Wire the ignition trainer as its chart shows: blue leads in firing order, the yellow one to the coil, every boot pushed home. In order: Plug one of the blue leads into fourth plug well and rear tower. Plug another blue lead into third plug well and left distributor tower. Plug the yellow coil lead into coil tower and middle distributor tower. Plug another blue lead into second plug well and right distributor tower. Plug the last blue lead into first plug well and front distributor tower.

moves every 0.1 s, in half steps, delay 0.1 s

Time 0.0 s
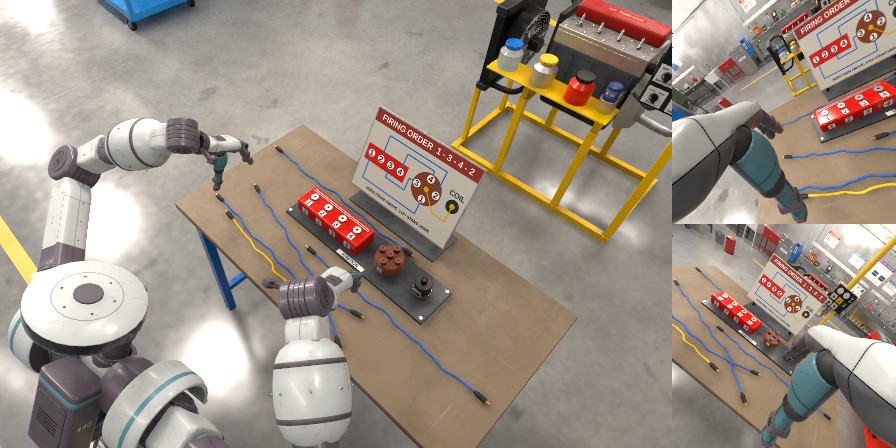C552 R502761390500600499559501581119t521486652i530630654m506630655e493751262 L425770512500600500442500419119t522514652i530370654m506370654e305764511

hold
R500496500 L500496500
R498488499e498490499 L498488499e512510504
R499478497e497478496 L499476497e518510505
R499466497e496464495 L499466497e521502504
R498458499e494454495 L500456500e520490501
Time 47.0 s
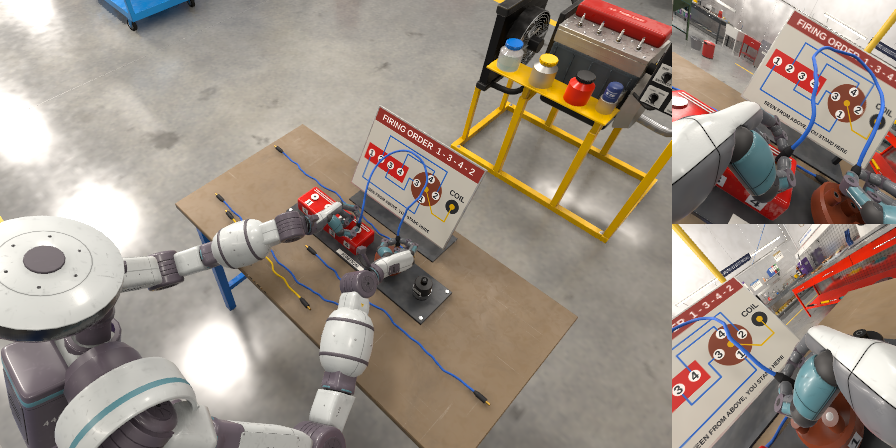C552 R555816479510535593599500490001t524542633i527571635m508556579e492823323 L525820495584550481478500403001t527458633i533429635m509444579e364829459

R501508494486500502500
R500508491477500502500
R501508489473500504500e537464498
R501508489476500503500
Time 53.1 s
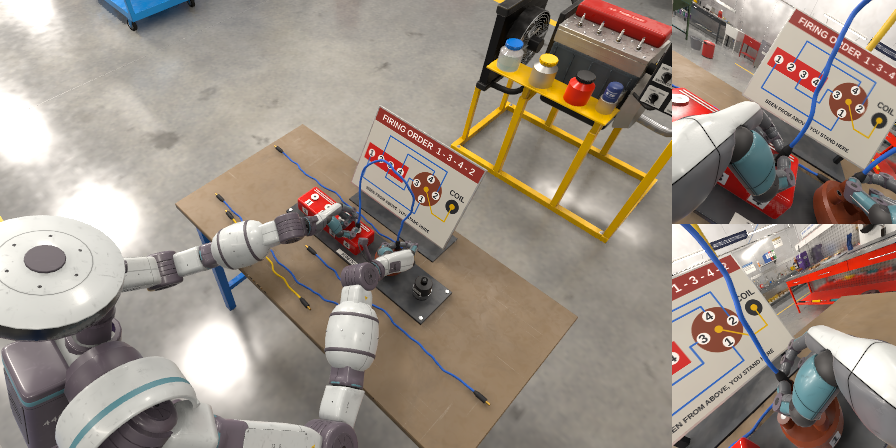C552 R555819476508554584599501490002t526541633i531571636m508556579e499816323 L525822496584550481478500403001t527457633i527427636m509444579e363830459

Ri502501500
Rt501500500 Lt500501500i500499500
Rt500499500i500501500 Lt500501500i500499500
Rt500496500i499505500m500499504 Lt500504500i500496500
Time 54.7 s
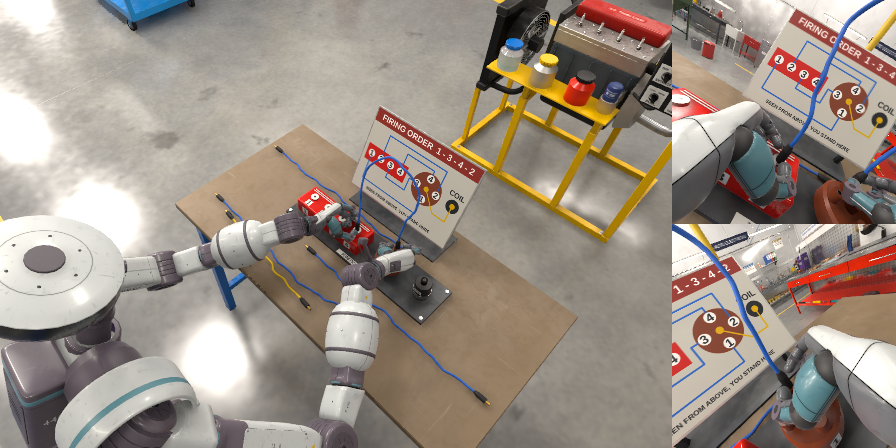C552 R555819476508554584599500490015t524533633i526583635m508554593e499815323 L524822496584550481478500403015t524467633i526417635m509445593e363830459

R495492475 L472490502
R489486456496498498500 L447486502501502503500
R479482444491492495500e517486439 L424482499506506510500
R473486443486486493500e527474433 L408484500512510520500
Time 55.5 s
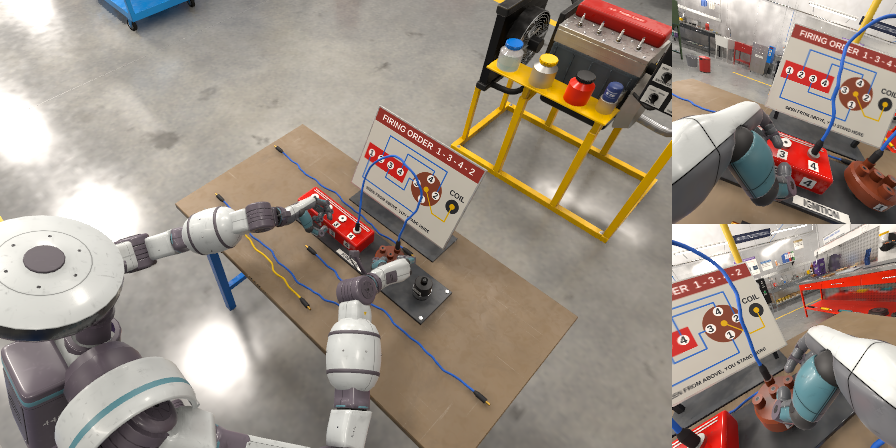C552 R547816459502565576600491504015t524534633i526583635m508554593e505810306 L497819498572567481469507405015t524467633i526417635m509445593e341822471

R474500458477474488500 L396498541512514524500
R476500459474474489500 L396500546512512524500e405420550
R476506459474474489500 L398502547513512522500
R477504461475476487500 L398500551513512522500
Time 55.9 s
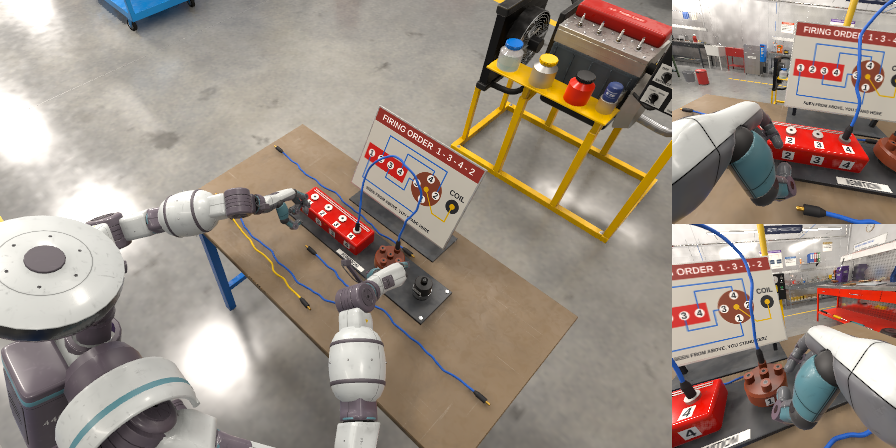C552 R542817450497577564596485522015t524534633i526583635m508554593e511801296 L476819507559579482460509409015t524467633i526417635m509445593e322808482

R477510461475476487500 L399504552511512522500
R478506464477476488500 L400502555510512521500
R481510463476476490500 L400506555510512521500
R479514467474474489500e518456478 L401508553510510521500e423410515
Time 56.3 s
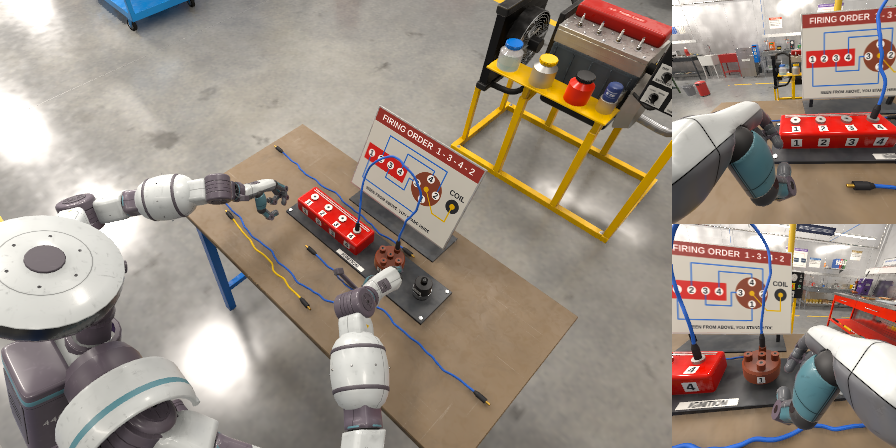C552 R537819442495586550590482540015t524534633i526583635m508554593e514793289 L455820517546588485451511413015t524467633i526417635m509445593e304793488

R481514468475474487500e518458482 L403508554511510522500
R482516469475476487500e514462485 L404508557512510520500
R480518469476476490500 L404512557512510520500
R482516473476476490500 L404512557511510522500
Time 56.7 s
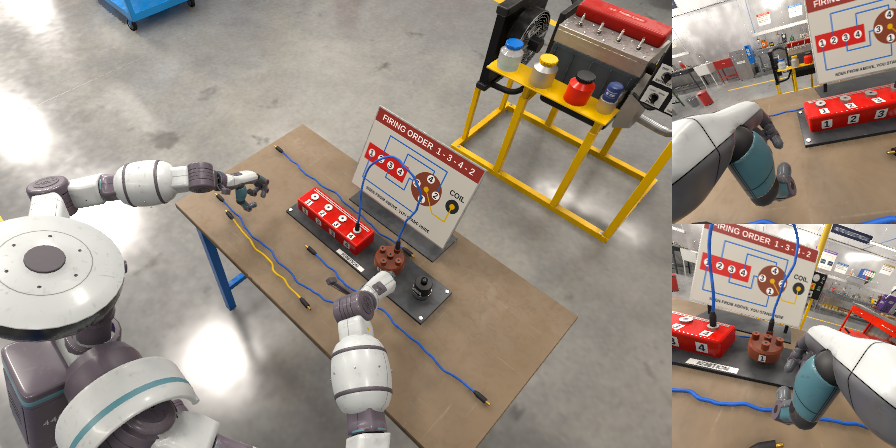C552 R533822435497594534580482557015t524534633i526583635m508554593e517786285 L435822529532594490444511418015t524467633i526417635m509445593e290775490

R482520473475476487500 L405514555511512522500
R483522476475476487500 L405516555511512522500
R485522477475478487500 L405518555512512524500
R485524477476478490500 L406520553514512525500
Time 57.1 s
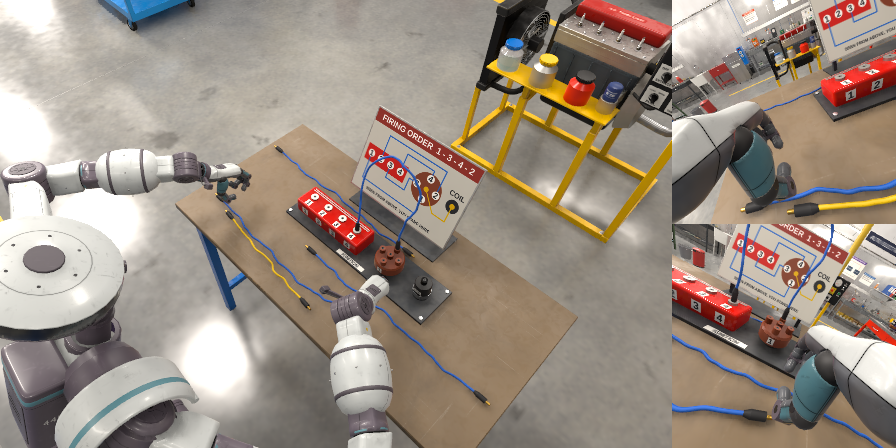C552 R529827428502599516566487574015t524534633i526583635m508554593e519780284 L413826541515599498435508424015t524467633i526417635m509445593e278756489

R483528476476478490500 L407526551516512526500
R484528478479478489500 L413528548514512525500
R487524482482482491500 L430526536511510522500
R491520487488488494500 L452522525508506515500
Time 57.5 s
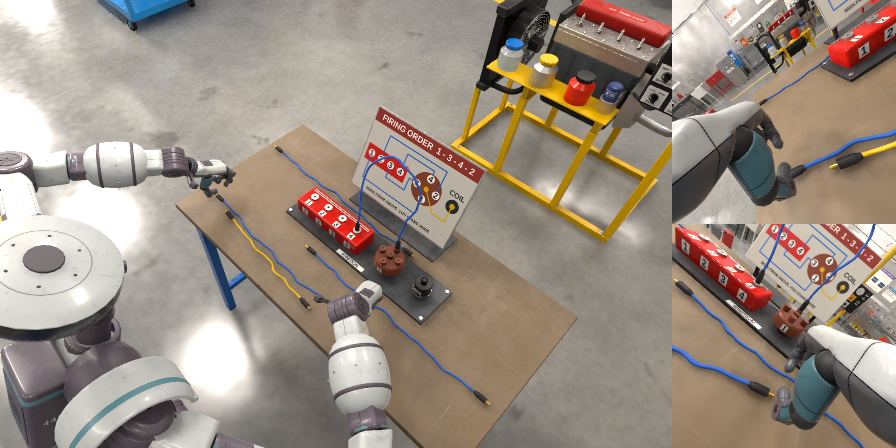C552 R527832424507600503555493583015t524534633i526583635m508554593e520779284 L397830550501600506429505430015t524467633i526417635m509445593e274748488

R496510494493494496500 L477512511
hold
hold
hold
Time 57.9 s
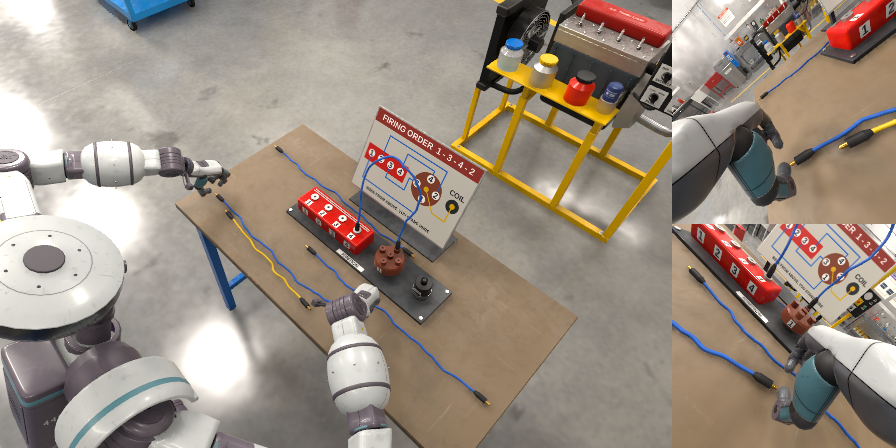C552 R526834422510600499552496586015t524534633i526583635m508554593e520778285 L392833553496600508427503431015t524467633i526417635m509445593e273746487

R487512507 L509514491
R477526515499502502500e499514520 L517528484500498500500
R471536517 L519538480500496500500
R479532514 L514534485
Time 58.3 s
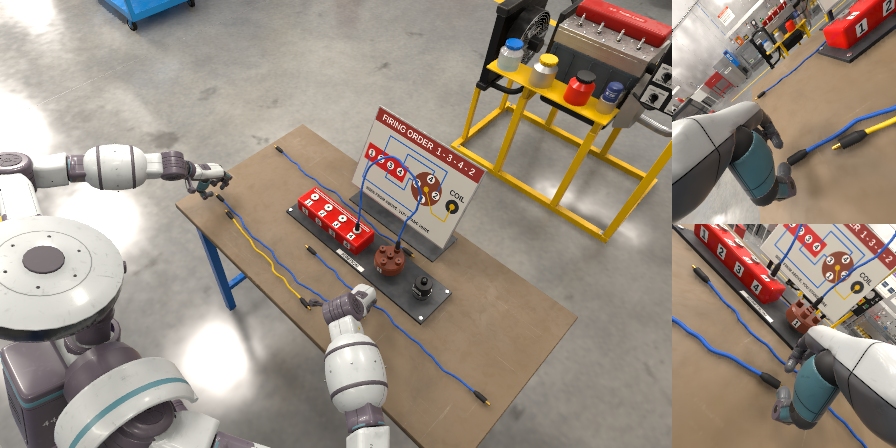C552 R523837424509600498552497585015t524534633i526583635m508554593e520780286 L394836550496600508428503431015t524467633i526417635m509445593e274749488

R485528508 L510528489
R492526503 L504526493
R497522501 L501522498
R500522500 L501522498
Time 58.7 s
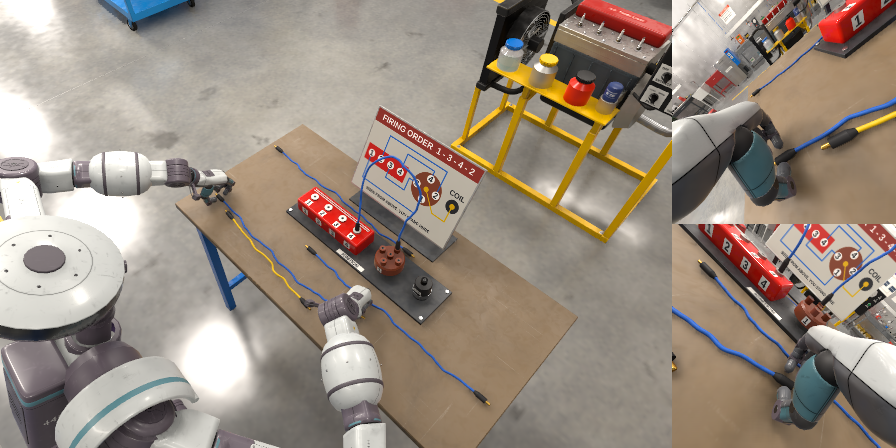C552 R521843425509600498553497585015t524534633i526583635m508554593e519783289 L396842549496600509429503430015t524467633i526417635m509445593e275754488

R502514501 L500514500
hold
L500508500
Ri499501501 Li500500501
L500508500500500500500t500500501
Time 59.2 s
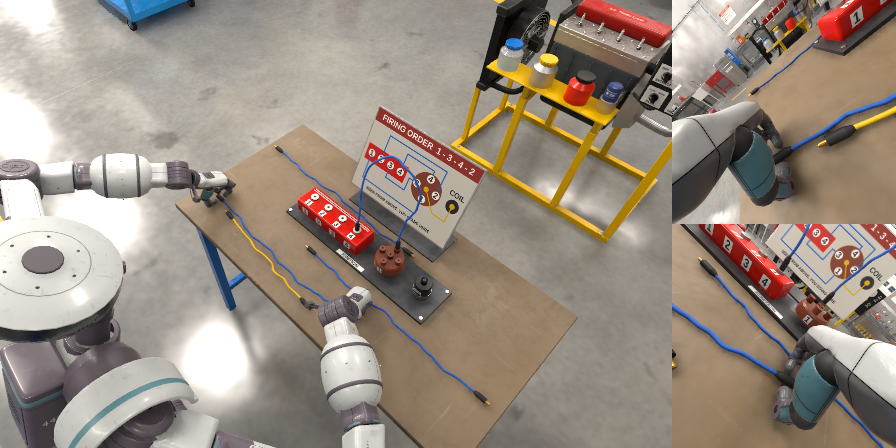C552 R521843425509600499553496585014t524534633i526582635m508554593e519784289 L396843549496600509429504430015t524466633i526417634m509445593e275755488

hold
hold
Rt500503501i500498501 Lt500497501i500503501
Rt500504501i500496501 Lt500496500i500504500
Li500504500
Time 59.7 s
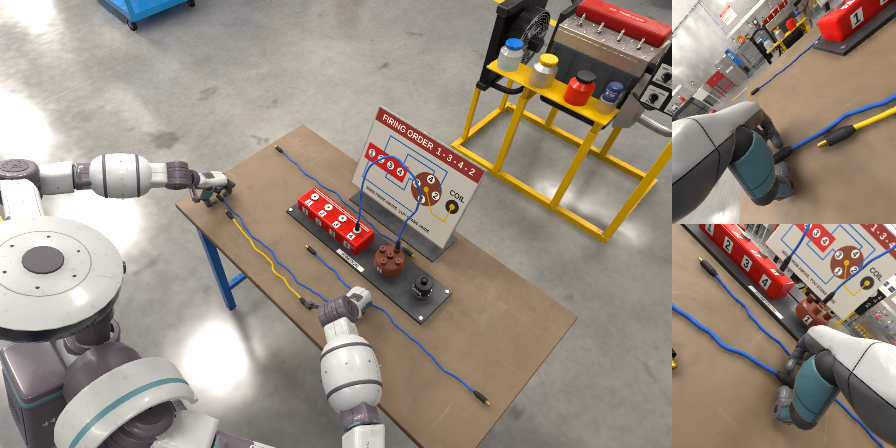C552 R521843425509600499552496585013t524535633i526582635m508554593e519784289 L396843549497600509429504430013t524465633i526418635m509445593e275755488

Rt500503500i500496500 Li500504500
Ri500496501 Li500504501
Ri500496501 Lt500499501i500504501
Rt500502500i500496501 Lt500498501i500504501
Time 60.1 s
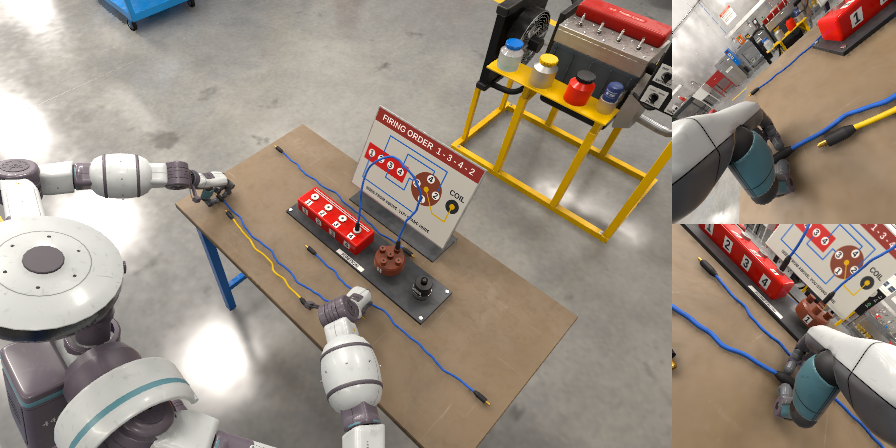C552 R521844425509600499553496585007t524539633i526577634m508554593e519784289 L396843549497600509429504430007t524462633i526423634m509445593e275755488

Rt500502501i500496501 Lt500497500i500504501
Rt500503501i500496501 Lt500496500i500504501
Rt501499500i500501501 Li500499501
Rt501503498i500497499m500500498 Lt500499499i500501499
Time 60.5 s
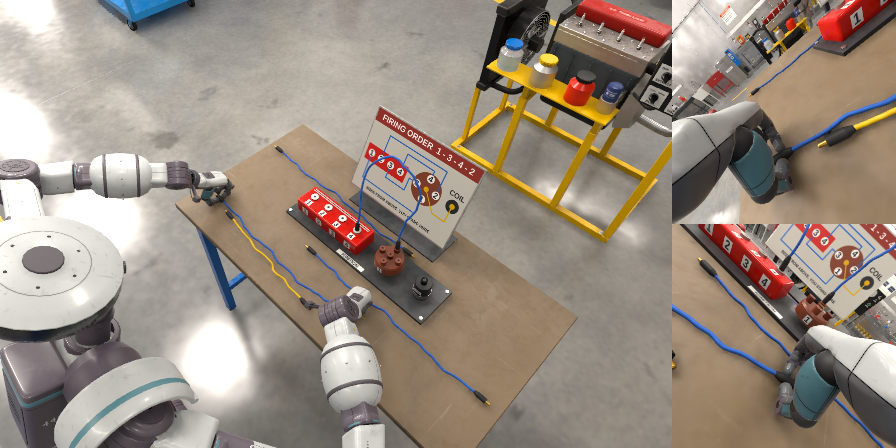C552 R521843425509600499553496585003t524540633i527573635m508554593e519784289 L396843549497600509429504430003t524460633i527427635m509445593e275755488

Rt501508496i501493496m500499496 Lt501494497i501506497m500500497
Rt502512495i502489495 Lt502490495i502511495m500501496
Rm500500496 Lt502489495i502512495
Rt502512496i502490496m500500496 Lt502488495m500500496
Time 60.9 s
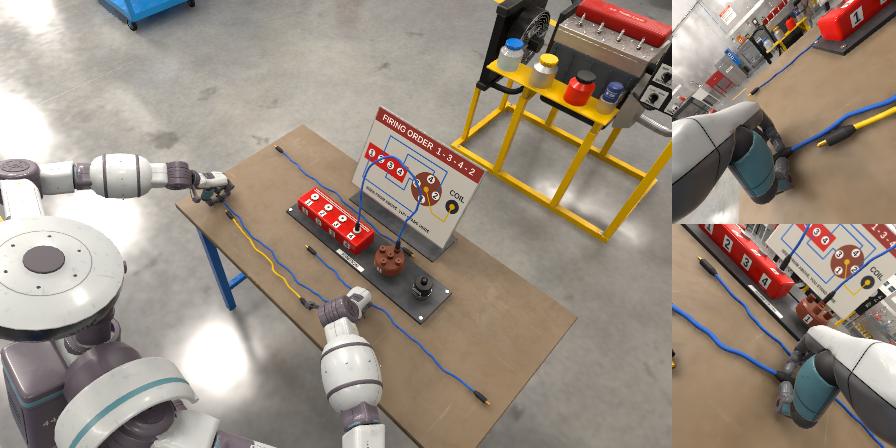C552 R521844425509600499553496585001t524542631i527572633m509554589e519784289 L396843549497600509429504430001t524458632i527428633m509446590e275755488

Rm500500496 Li502511496m500500496
Ri502489496m500500496 Lm500500496
Rm500500496 Lm500500496
hold
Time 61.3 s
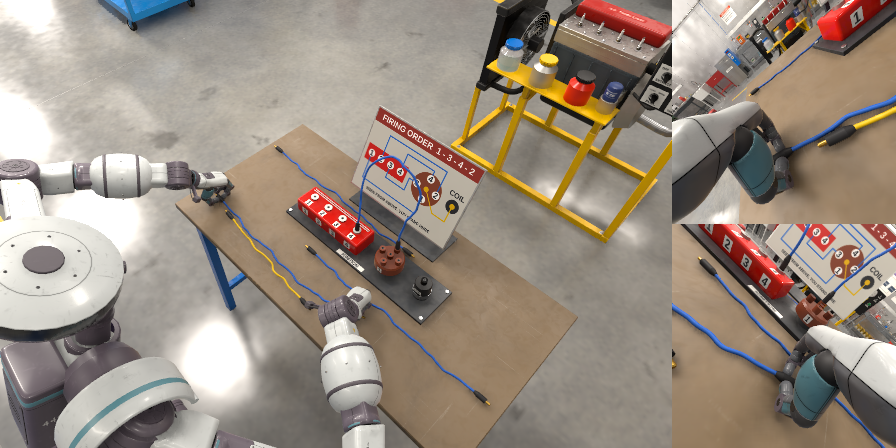C552 R521844425509600499553496585000t524542632i528572633m509554584e519784289 L396843549497600509429504430000t524458632i527428634m509446585e275755488

R498504499t502513495i502488495m500500496 L500502500t502487494i502513494m500500496
R498484499502502501500t502514494i502487494m500501497 L500484500498500499500t502486494i502514493m500500496
R500460500504506500500t502515493i502485493 L503460499497498496500t503484494i503515493m500499497
R501432498514514503500t503516493m500502498e506480483 L505434496495496488500t503484493
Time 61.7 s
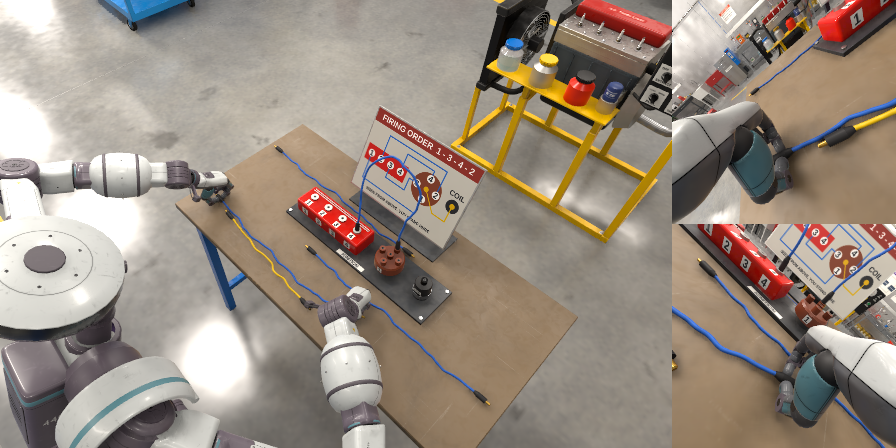C552 R521842425508600499553496584000t524543632i527572634m509555580e519784289 L396842549497600508429504430000t524458632i527429634m509446580e275754488

R500420496522520505500i503485492m500501499 L505426491489494481500m500499499
R502420492529526506500 L506426488487492478500
R502426492529526506500 L512430486485490477500
R506434492529528506500 L518436487485492477500
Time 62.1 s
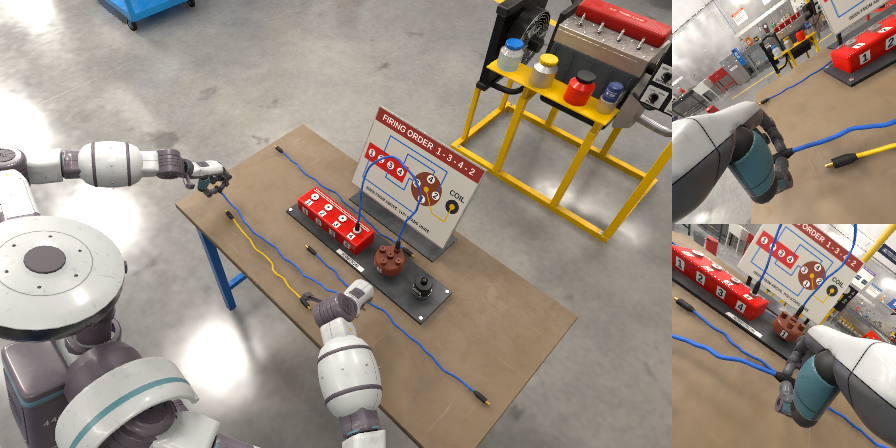C552 R521826425507599514565485574001t523543632i527572634m509556579e519781284 L398827546509600502433508426000t523457632i528428635m509444579e272743487

R510440494531528505500 L522442489483492476500
R511446497531528505500e490504475 L527448487483492476500
R513452496529526504500 L531454487486490475500
R517456497529526506500 L536458487486492475500
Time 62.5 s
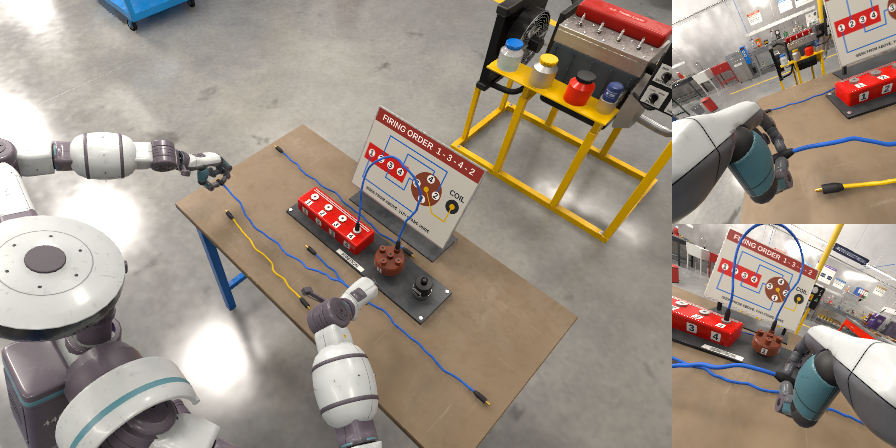C552 R523814425508594533579474556001t523543632i527572634m509556579e517782278 L403815543526596492439510421000t523457632i528428635m509444579e270735486

R517464497529526506500 L539466486485492477500
R521468499531528505500 L543470486485492477500
R521474499529528504500 L546476485486490475500
R522480500529528504500 L549480487486490475500
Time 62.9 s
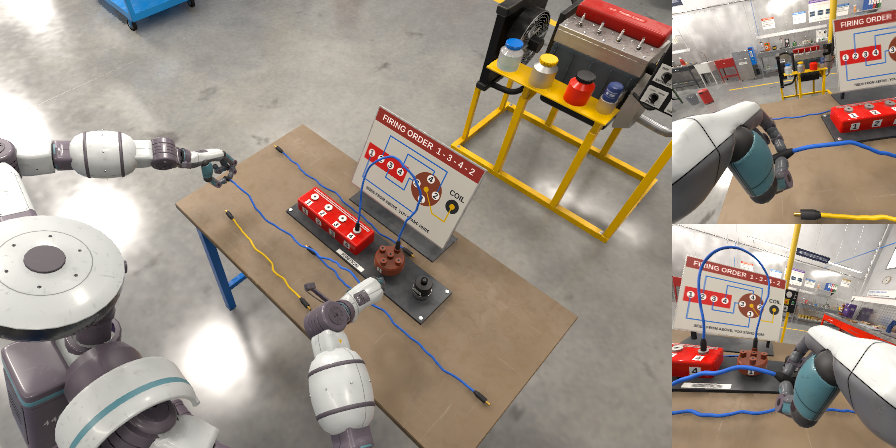C552 R527806425512586550588468535001t523543632i527572634m509556579e515785275 L412808540542590485446512417000t523457632i528428635m509444579e270735486

R524484501529526504500 L552486486486492475500
R523492503531526505500e480536503 L556492488486492475500
R524498506530528506500 L558496487486492475500
R523502507529528506500 L562500484486492475500e525566508
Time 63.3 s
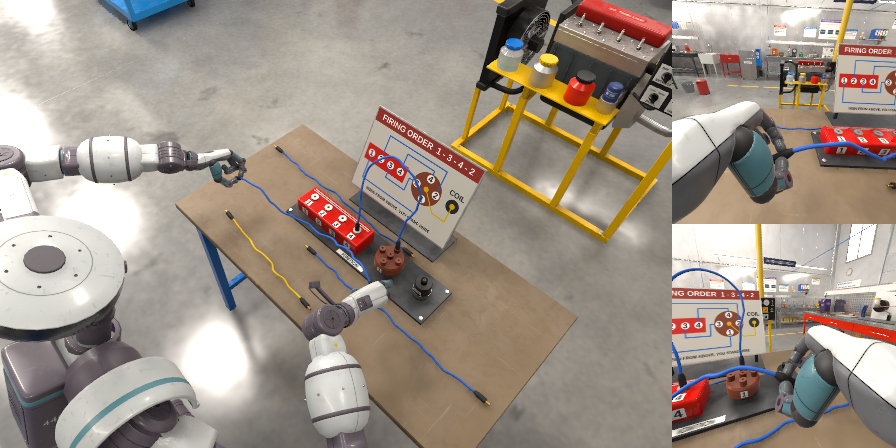C552 R532802426519575563594467511001t523543632i527572634m509556579e511792275 L423805537557580480453512413000t523457632i528428635m509444579e272742487

R524504510529528504500 L565502483487490478500e528572507
R520506513529528504500 L567504483487490478500t504485494i502516491
R520508514529528504500 L570506482486490475500
R520506517529528504500 L572506483486492475500
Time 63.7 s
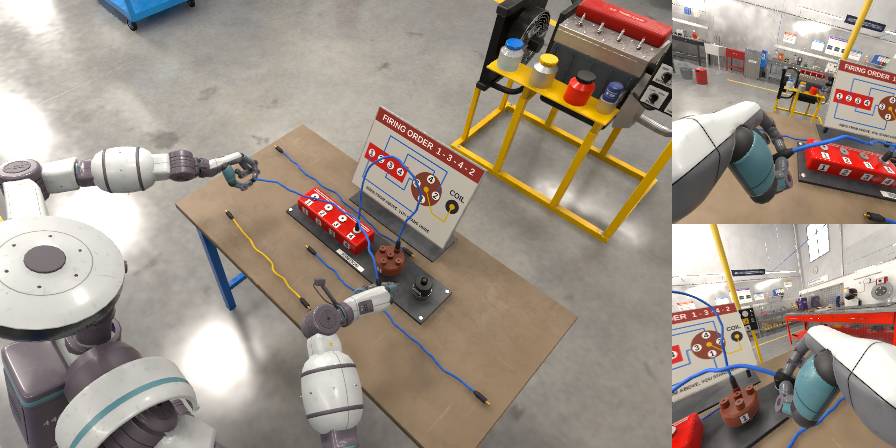C552 R537802428529562573595471487001t523543632i527572634m509556579e506801279 L437804534570568477460510409000t523457632i528429635m509444579e277757489

R520508519529528504500e467556546 L573508484488492476500
R519508521531528505500e467554553 L574506482488490476500
R519510521531528505500e465554556 L574508482486490475500
R518510522529528504500e462554561 L573508484486490475500
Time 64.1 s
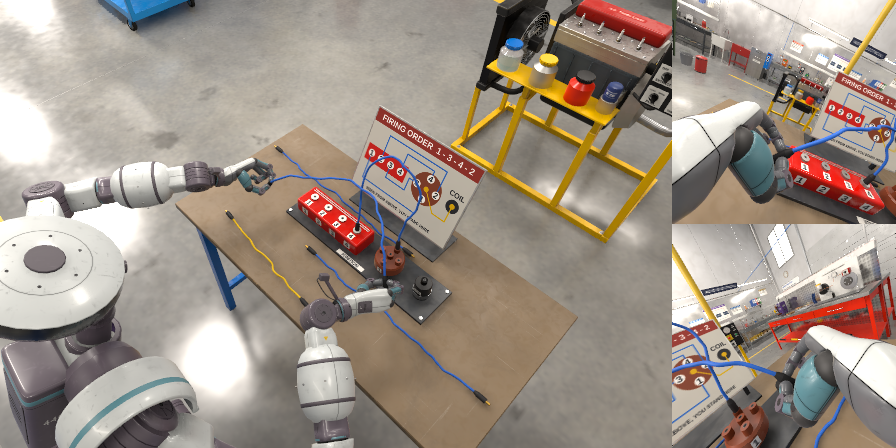C552 R541803432541548578591480464001t523543632i527572634m509556579e500812288 L452805530581553475467507406000t524457633i528429635m509444579e286778487

R518510522529528506500e460550565 L573508485488490476500
R519510525529528506500e460546569 L570508486488490476500
R519510525529528506500e462540570 L572510487488490476500
R521508529525524504500 L578512488489492478500
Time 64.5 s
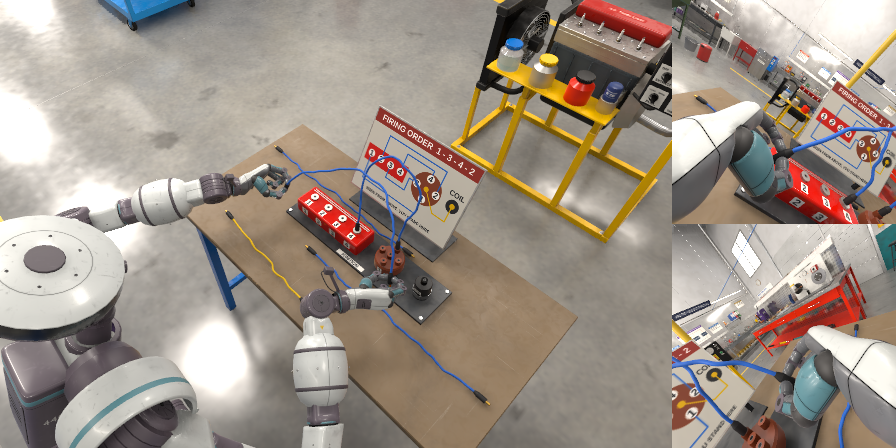C552 R546804436554534577583492445001t523543632i527572634m509556579e492822300 L466806527590536476473503404000t524457633i528429635m509444579e300800481

R526508533519518503500 L589510489491494482500
R530510542511510501500 L602510494
R527512552e500500556 L614512497e620546489
R518514570e502494566 L620512503500498500500e623530496
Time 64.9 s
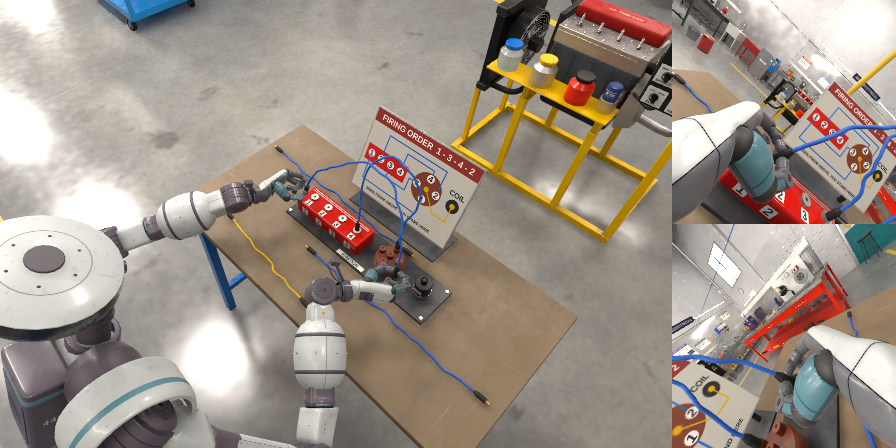C552 R551805444562526574577500436001t523543632i527572634m509556579e488827313 L485807525594526477476500403000t524457633i528429635m509444579e318816474

R507514580e498494575 L616514505e619520495
R491510579e490498573 L595510499e599516490
R483506561e489500557 L567508492t505485493e573516485
R483504534 L535502489e540512487
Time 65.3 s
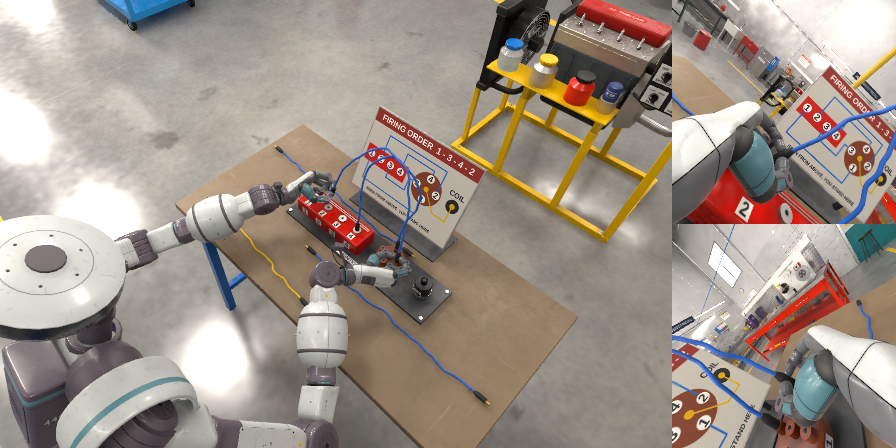C552 R553808458562526574577500436001t523543632i527572634m509556579e487826326 L506810525594526477476499403000t524457633i528429635m509444579e341820473

Le517506493
hold
hold
hold
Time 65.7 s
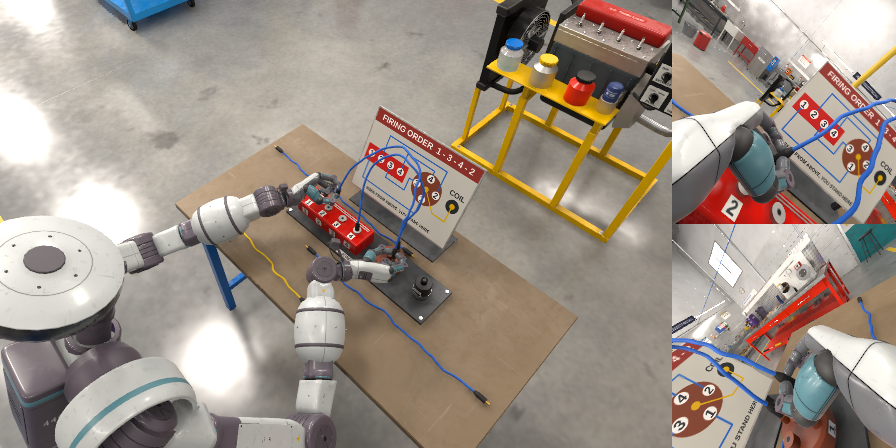C552 R551808461562526574577500436001t523543632i527572634m509556579e486826331 L509810524594526478477500403001t525458633i528429635m509444579e346822472

hold
hold
L500500500
hold
hold
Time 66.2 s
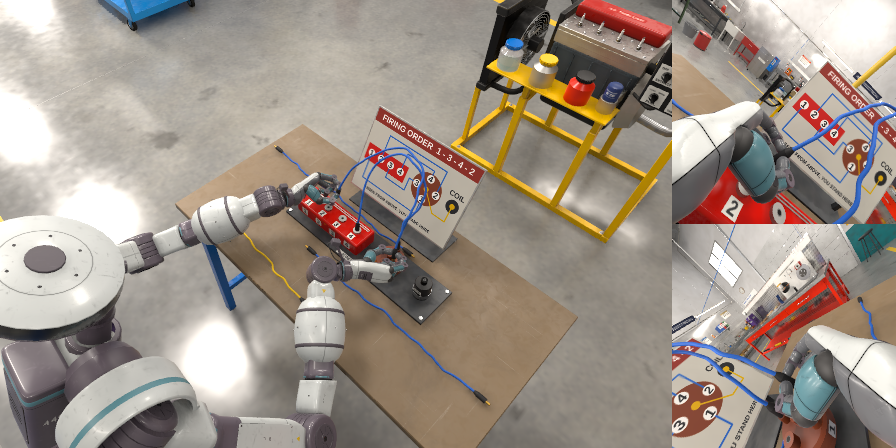C552 R551808461562526574577500436001t523543632i527572634m509556579e486826331 L509810524594526478477500403001t525458633i528429635m509444579e346822472

hold
hold
hold
hold
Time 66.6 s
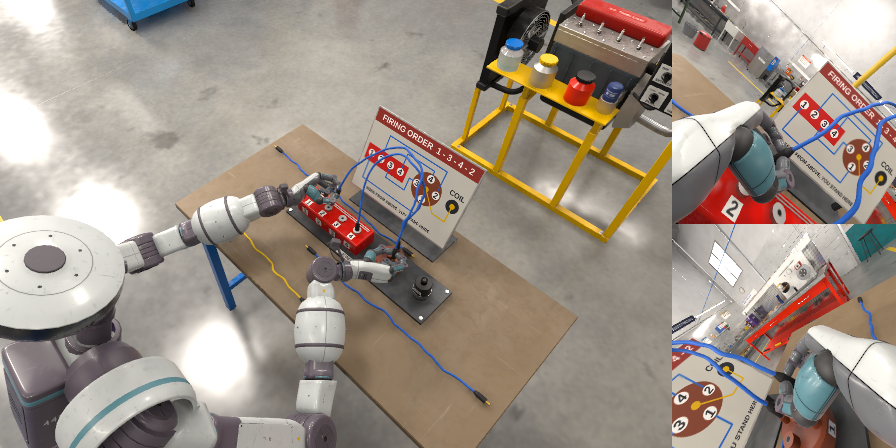C552 R551808461562526574577500436001t523543632i527572634m509556579e486826331 L509810524594526478477500403001t525458633i528429635m509444579e346822472

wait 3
R496500503 L500500496
R483502520 L498504477502500501500
R467506539 L498508452501498503500
R460514556498500499500e480502553 L506516436502498505500e504532462
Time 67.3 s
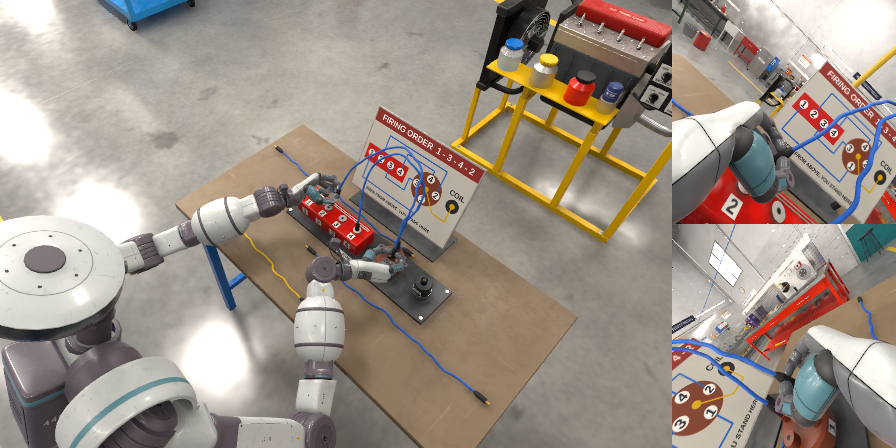C552 R550808462562526574577501436001t523543632i527572634m509556579e486826332 L509810522594526478477500403001t525458633i528429635m509444579e346823471

R466518561e482496558 L516520434502500505500e512530463
R485522560497502501500e487492556 L527524447502500505500e524522470
R500522554 L533528461502500505500e530518472
R505516534 L524516479e523510485
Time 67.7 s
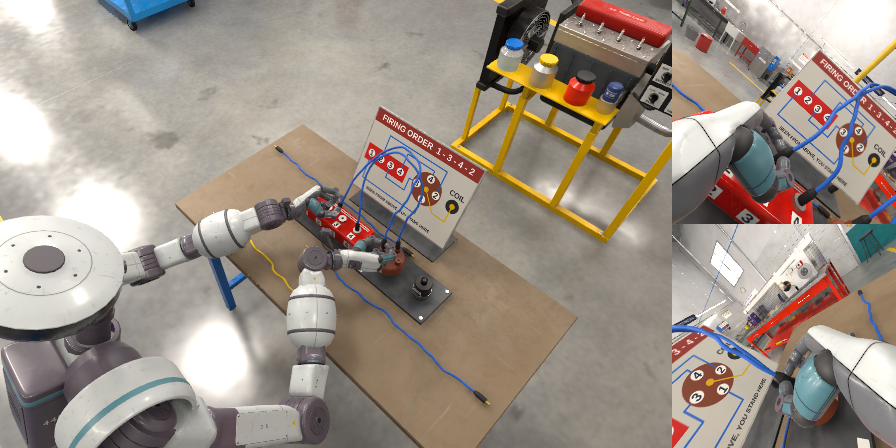C552 R544811474562527574576500436001t523543632i527572634m509556579e482826343 L511814510593530479478500402001t525458633i528429635m509444579e348829463

L511506492501500503500
hold
R497496496500498500500 L498496499
Rt504515493i503484491
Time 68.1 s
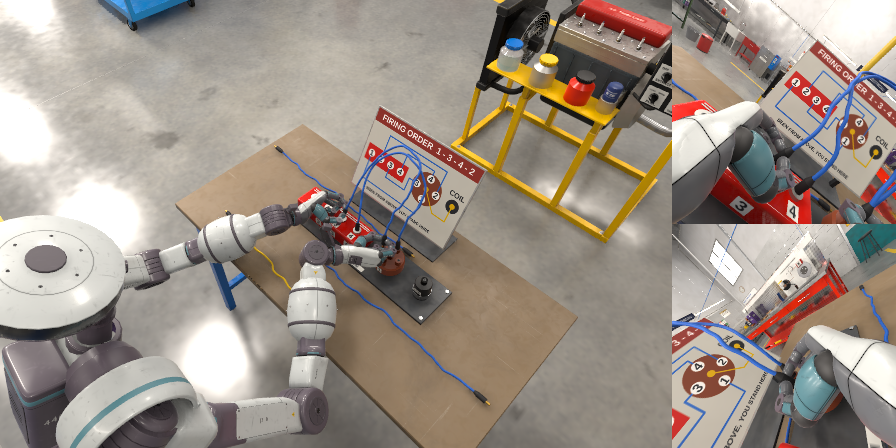C552 R544813478562528573576500435001t523543632i527572634m509556579e481825346 L515816508592532479478500402001t526458633i528429635m509444579e351830461

R500502500
hold
hold
hold
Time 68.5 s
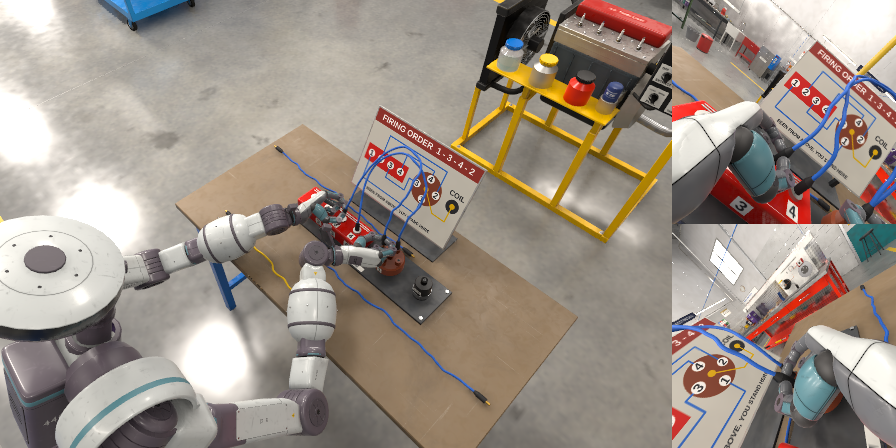C552 R544814478562528574577500436001t524543632i530571635m509556579e481825346 L515816508592532479478500402001t526458633i528429635m509444579e351830461

hold
hold
hold
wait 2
Lt503485494i502516490
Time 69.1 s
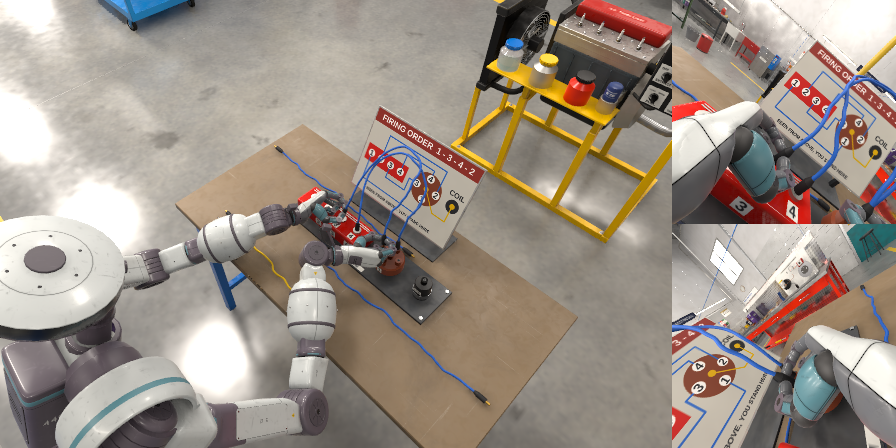C552 R544814478562528574577500436001t524543632i530571635m509556579e481825346 L515816508592532479478500402001t526458633i528429635m509444579e351830461

hold
hold
Rt505516494
hold
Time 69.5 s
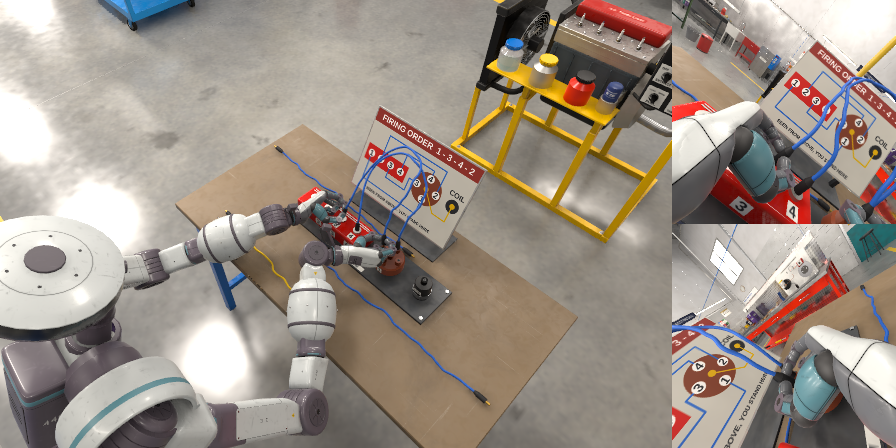C552 R544814478562528574577500436001t524543632i530571635m509556579e481825346 L515816508592532479478500402001t526458633i527429635m509444579e351830461

hold
hold
hold
hold
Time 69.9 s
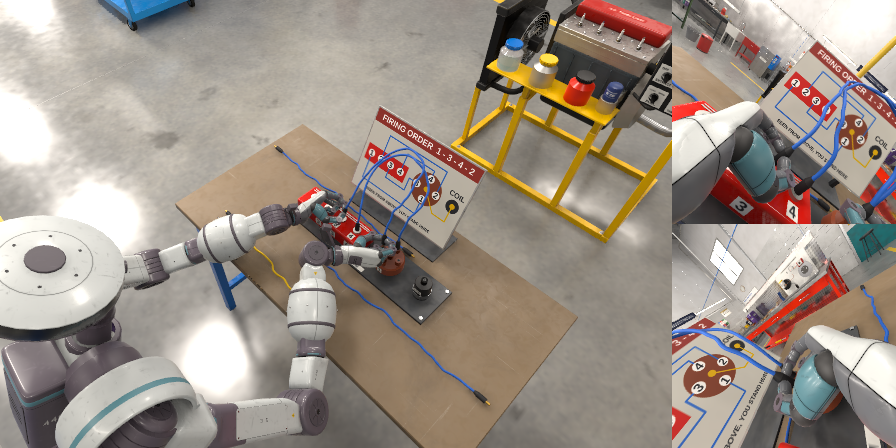C552 R544814478562528574577500436001t525543633i530571635m509556579e481825346 L515816508592532479478500402001t526458633i527429635m509444579e351830461

hold
hold
hold
hold
hold
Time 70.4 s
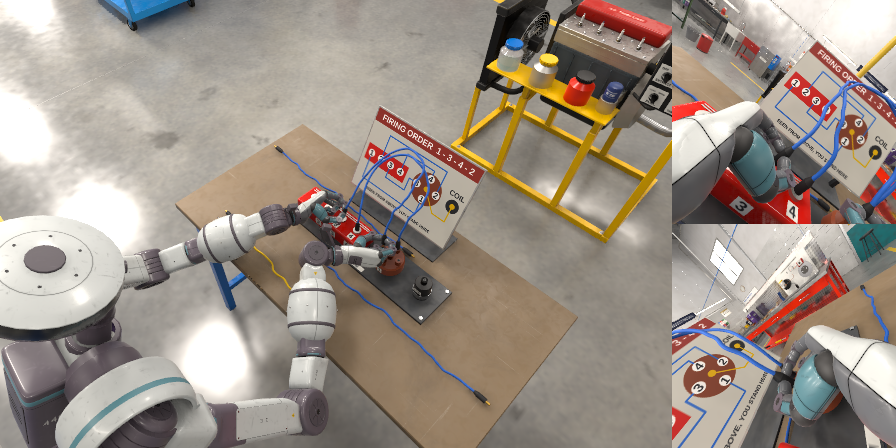C552 R544814478562528574577500436001t525543633i530571635m509556579e481825346 L515816508592532479478500402001t526458633i527429635m509444579e351830461

hold
hold
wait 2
Lt501485493
hold
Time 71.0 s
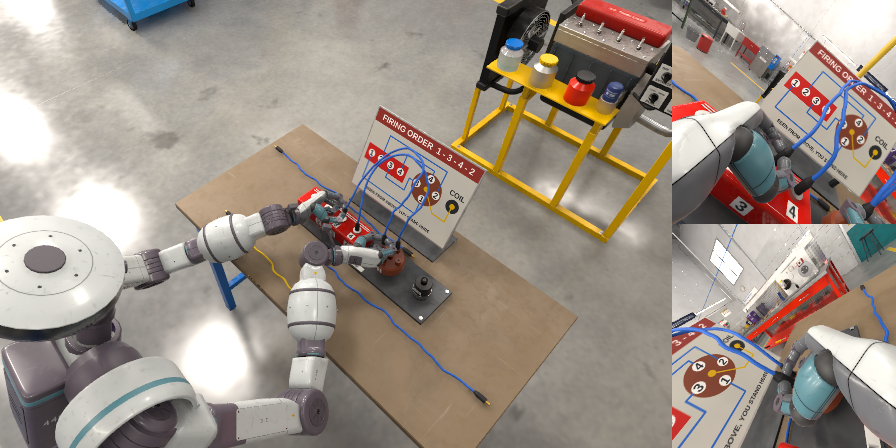C552 R544814478562528574577500436001t525543633i530571635m509556579e481825346 L515816508592532479478500402001t526458633i527429635m509444579e351830461

hold
hold
hold
hold
